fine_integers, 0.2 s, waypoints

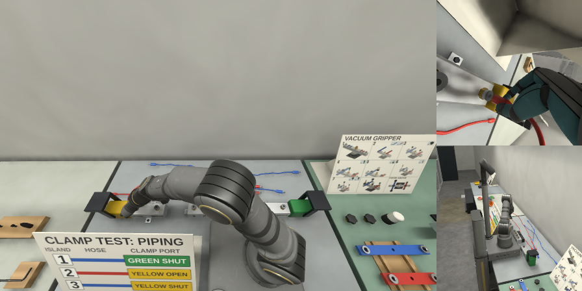R 229 508 101, 50 46 -73, -79 60 -16, 2, tips 15 29 104, 13 49 104, 6 38 53. Base. Camera 17 159 700, 66 0 -75, -1 -100 0
22923,50755,10077,-11379,21213,2379,207,1526,2885,10394,1331,4909,10432,559,3795,5256,0,0,0

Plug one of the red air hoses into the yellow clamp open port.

22858,50757,9842,-11414,21269,2350,0,1825,5785,8944,1882,2259,8982,557,3801,5254,0,1,0
